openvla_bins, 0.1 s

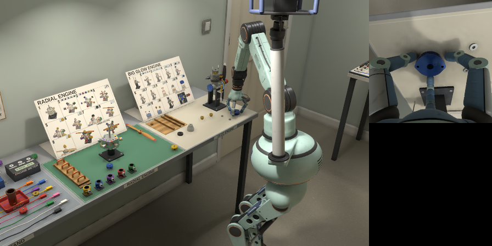R 303 -66 2347, -2 87 49, -99 6 -16, 64, tips 0 -40 142, 35 20 142, -35 20 143. Base. Camera 1871, 2 -88 -48

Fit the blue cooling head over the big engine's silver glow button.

128 128 128 128 128 128 111 128 130 127 126 127 126 130 127 126 128 128 128
